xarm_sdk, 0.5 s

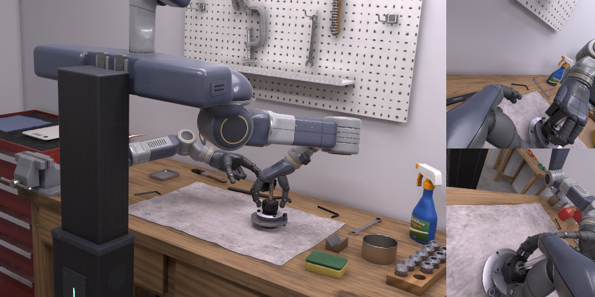R 482 -102 76, 1 0 -100, -53 85 0, 53, tips 15 13 124, 23 81 125, 6 81 125, -10 40 66, -21 39 60. L 525 19 117, -27 -84 -47, -95 30 0, 93, tips 15 7 124, 24 -101 125, 7 -101 125, -10 -40 66, -22 -39 59. Base. Camera -932 -956 677, 78 57 -26, 60 -80 4
right.set_servo_cartesian([482.1, -102.5, 75.7, -179.8, 0.4, -147.9])
right.set_gripper_position(471)
right.move_thumb(14.6, 12.6, 124.1)
right.move_index(23.5, 81.0, 125.1)
right.move_middle(6.2, 80.6, 124.8)
right.move_ring(-9.6, 39.8, 66.0)
right.move_little(-21.4, 39.2, 59.7)
left.set_servo_cartesian([524.6, 19.3, 117.4, 179.8, -62.0, -107.3])
left.set_gripper_position(826)
left.move_thumb(15.2, 7.1, 124.3)
left.move_index(24.0, -101.1, 125.4)
left.move_middle(6.7, -101.1, 125.1)
left.move_ring(-10.1, -40.1, 65.9)
left.move_little(-21.6, -38.7, 59.5)
base.move(0.0, 0.0, 0.0)

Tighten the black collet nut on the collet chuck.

right.set_servo_cartesian([482.2, -101.0, 76.3, -179.5, 0.1, -103.6])
right.set_gripper_position(396)
right.move_thumb(14.9, 14.1, 124.2)
right.move_index(23.5, 73.8, 125.1)
right.move_middle(6.2, 73.5, 124.8)
right.move_ring(-9.6, 39.8, 66.1)
right.move_little(-21.2, 39.2, 59.8)
left.set_servo_cartesian([524.2, 20.8, 117.6, 179.8, -62.1, -107.4])
left.move_thumb(15.3, 6.8, 124.3)
left.move_middle(6.6, -101.3, 125.1)
left.move_ring(-10.1, -40.2, 66.0)
left.move_little(-21.3, -38.6, 59.4)
